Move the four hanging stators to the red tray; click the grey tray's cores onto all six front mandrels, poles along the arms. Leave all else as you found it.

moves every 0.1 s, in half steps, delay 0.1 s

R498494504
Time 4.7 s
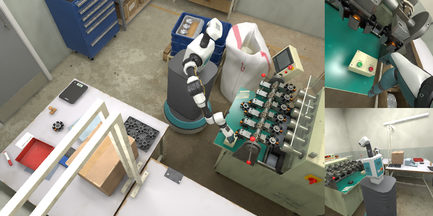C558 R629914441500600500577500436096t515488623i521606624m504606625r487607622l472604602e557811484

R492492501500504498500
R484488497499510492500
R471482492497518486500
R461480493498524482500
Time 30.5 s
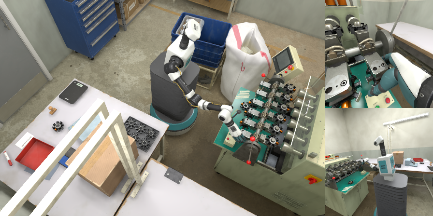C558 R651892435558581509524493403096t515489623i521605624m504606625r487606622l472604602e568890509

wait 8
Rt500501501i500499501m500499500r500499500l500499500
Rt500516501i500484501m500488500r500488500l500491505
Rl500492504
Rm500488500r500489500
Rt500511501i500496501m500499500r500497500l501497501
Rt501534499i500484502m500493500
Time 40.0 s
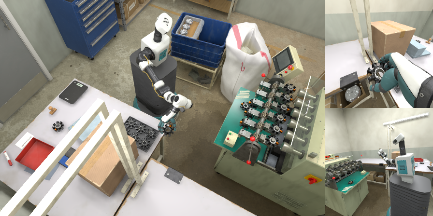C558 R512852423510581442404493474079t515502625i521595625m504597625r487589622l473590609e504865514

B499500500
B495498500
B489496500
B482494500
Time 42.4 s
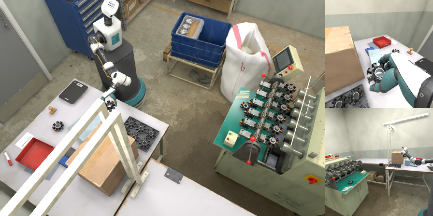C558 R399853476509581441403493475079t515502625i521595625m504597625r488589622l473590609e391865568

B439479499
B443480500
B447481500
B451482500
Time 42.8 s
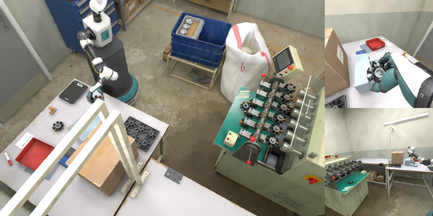C558 R375852487510580441403493475079t515502625i521595625m504597625r488589622l473590609e368865579

B456484499
B461486500
B465488500
B471490500
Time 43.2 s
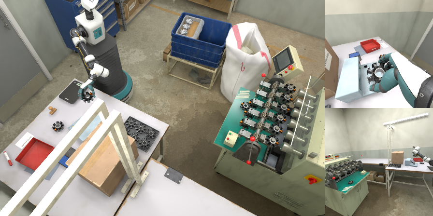C558 R359852495509580441403493475079t515502625i521595625m504597625r488589622l473590609e352865586

B477492500
B484494500
B490497500
hold
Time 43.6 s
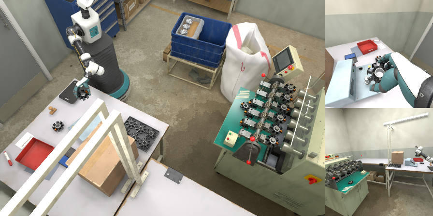C558 R352852498509580441403493475079t515502625i521595625m504597625r488589622l473590609e345865590

hold
hold
hold
hold
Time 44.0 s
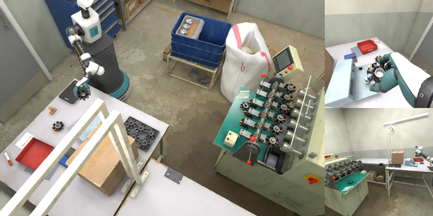C558 R352853498509581441403493475079t515502625i521595625m504597625r488589622l473590609e345865590

hold
hold
hold
R488498499500490500500
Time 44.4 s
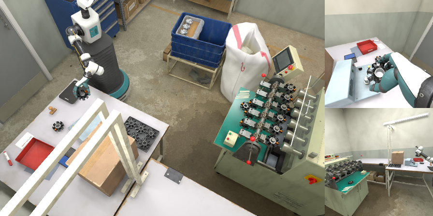C558 R352852498509581441403493475079t515502625i521595625m504597625r488589622l473590609e344865590

R473502492502480502500
R459508485502472502500
R452510484502466502500
R450510484502462502500
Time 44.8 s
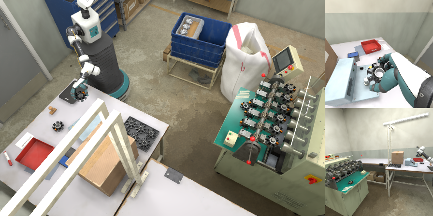C558 R345855495519582445409493458079t515502625i521595625m504597625r488589622l473590609e336871588

R450508482502462502500
R452510482502462502500
R452510482502462502500
R452510484502462502500
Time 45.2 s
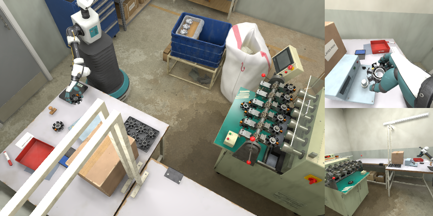C558 R336858491532583454424493435079t515502625i521595625m504597625r488589622l473590609e319877584

R452508482502464502500
R452510482504462502500
R454510482504464502500
R461506485502468502500
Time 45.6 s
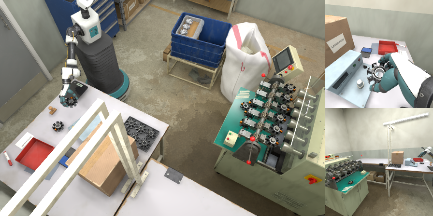C558 R327861487541584465443494418079t515502625i521595625m504597625r488589622l473590609e300876582

R469504491500476500500
R482498498500486500500
hold
R500494504
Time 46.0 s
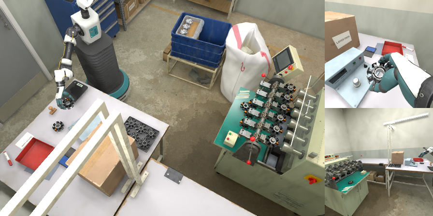C558 R323863486545585471453494412079t515502625i521595625m504597625r488589622l473590609e291874582

Rt506558485i498462497r499497499
hold
Rr499499500 B499499500
Rr499503500 B497495499
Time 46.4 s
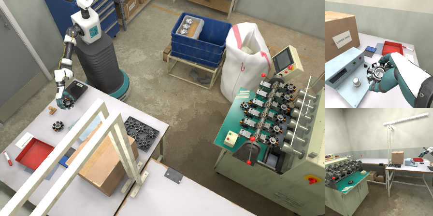C558 R323863486545585471453494412079t517502625i520595625m503597625r487588621l473590609e291874582

B495490499
Rt504558485r500496500 B492484498
Rt503557485r500492500 B488479497
B485473497
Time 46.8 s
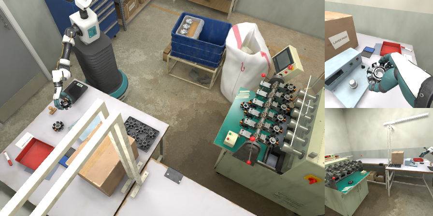C558 R316863484544585470452494412079t517502625i520595625m503597625r487589621l473590609e284874580

Rt503558485i500462497r500499500 B483469496
Rr500501500 B481465496
B479463495
Rt502558485r500494500 B477460495
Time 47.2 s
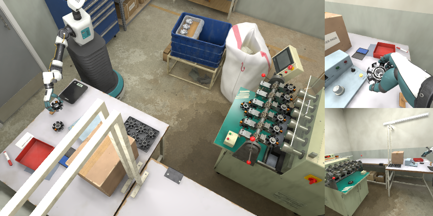C558 R298863480544585470451494413079t516502625i521595625m504597625r487590621l473590609e267874576

B477459495
B476458495
Rm502479498r500496500 B476457494
B476457494
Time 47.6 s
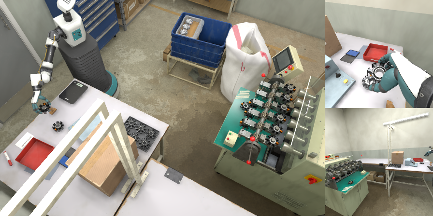C558 R275863475544585469450494414079t515502625i521595625m504597625r487589621l473590609e246874572

B477457494
B477459495
B479463495
B481466496
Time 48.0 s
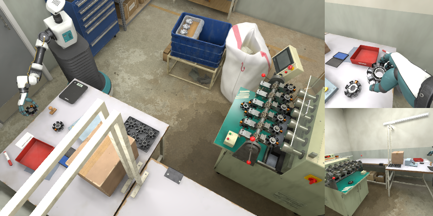C558 R253863470543585469448494414079t515502625i521595625m504597625r488590621l473590609e226874568

B483470496
B486474497
B488479497
B491484498
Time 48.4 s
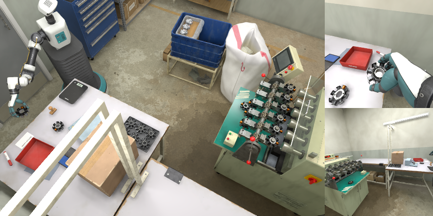C558 R239863468543585468448494415079t515502625i521595625m504597625r488590621l473590609e213874566

B494490499
B498495500
B499496501
B500492504
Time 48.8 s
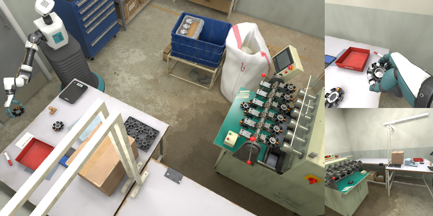C558 R235863467543585468448494415079t515502625i521595625m504597625r488590621l473590609e209874565

B500485508
B500478512
B500471515
B500465517
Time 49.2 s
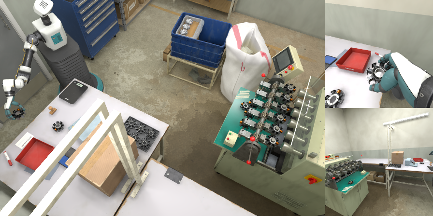C558 R235863461544585469450494413079t515502625i521595625m504597625r488590621l473590609e206874558

B500460520
B500456523
B500452525
B500447527
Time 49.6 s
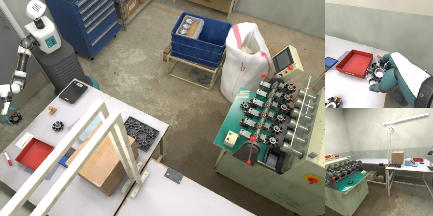C558 R236863449545585472456494411079t515502625i521595625m504597625r488590621l473590609e201874544

B500445529
B500444529
B501443529
B501444529
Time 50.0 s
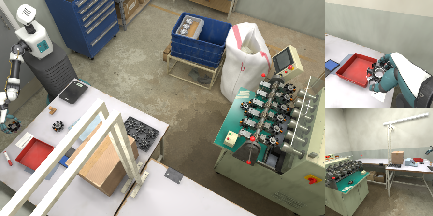C558 R238863432548585476463494407079t515502625i521595625m504597625r488590621l473590609e195874524

B500445529
B500447528
B500449526
B500453524
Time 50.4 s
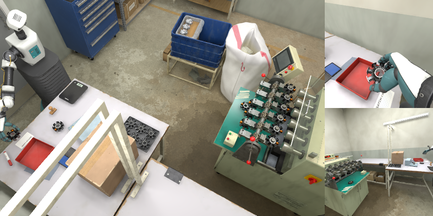C558 R242863417550585480471494404079t515502625i521595625m504597625r488590621l473590609e191874505

B500458522
B500463520
B500469516
B500474513
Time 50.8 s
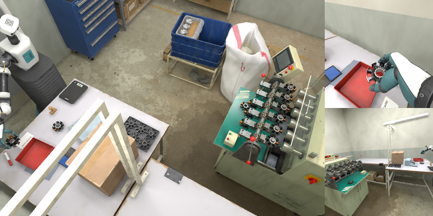C558 R245863407551585483477494403079t515502625i521595625m504597625r488590621l473590609e190874492

B500481509
B500488506
hold
hold
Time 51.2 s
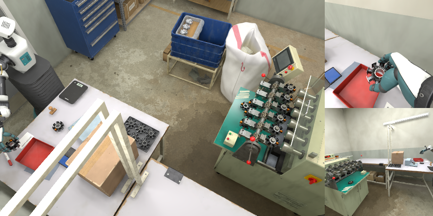C558 R246863403551585484478494403079t515502625i521595625m504597625r488590621l473590609e189874487

hold
hold
hold
R506510505500490500500
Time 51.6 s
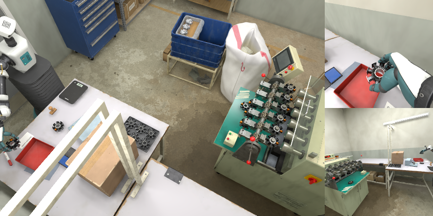C558 R246863403551585484478494403079t515502625i521595625m504597625r488590621l473590609e189874487

R517522513500478500500
R526534520500466500500
R528538522500462500500
R532544521502458500500
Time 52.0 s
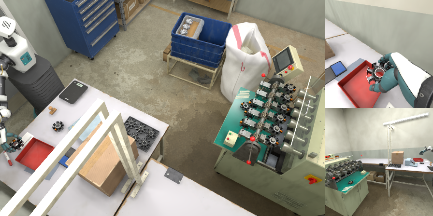C558 R251870406553585494498495400079t515502625i521595625m504597625r488590621l473590609e184876487

R534544519502458500500
R534544519500458498500
R534544521500460498500
R532546521500460500500
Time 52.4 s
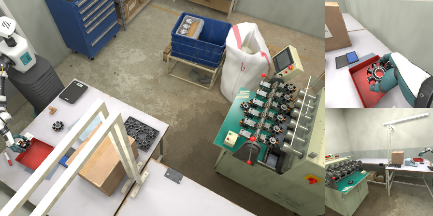C558 R258880410553584510527495404079t515502625i521595625m504597625r488590621l473590609e182877488

R532544521502460500500
R528536518500464500500
R523526516500472500500
R513512511500484500500
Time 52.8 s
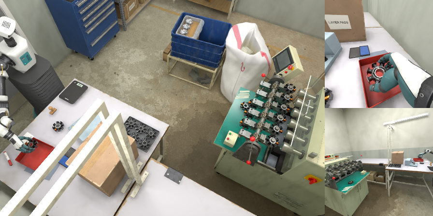C558 R264889414548584524550496413079t515502625i521595625m504597625r488590621l473590609e187877488

hold
hold
hold
hold
R498512502
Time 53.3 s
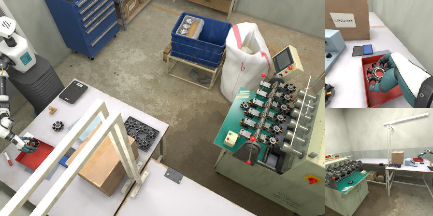C558 R264889414548584525552496415079t515502625i521595625m504597625r488590621l473590609e188877488

R496530502
R496548504500502500500
R498550504
R500556504
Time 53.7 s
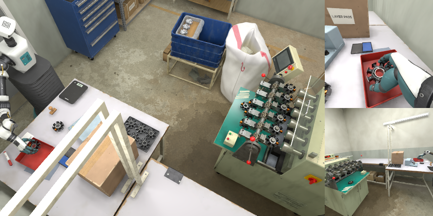C558 R264898414548584525551496414079t515502625i521595625m504597625r488590621l473590609e186880490

R498554502
R498546502
R498532502
R498520504
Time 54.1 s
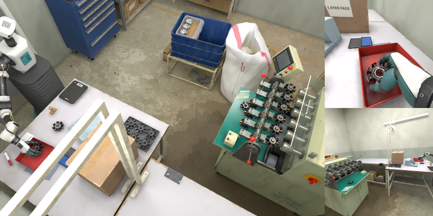C558 R264909414548584525551496414079t515502625i521595625m504597625r488590621l473590609e186883491

R498512504
R498502504
hold
hold
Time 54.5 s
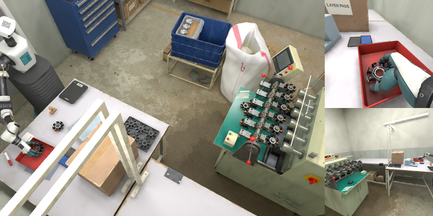C558 R264910414548584524551495414079t515502625i521595625m504597625r488590621l473590609e186884492

hold
Rt501531498i498480501m501489500r500498500l500501500
Rt499500500i500500501m500499500r500501500l500501500
Rt500498500i500502500m500502500r500502500l500502499
R500500504t500496500i500504500m500504500r500505500l500503499
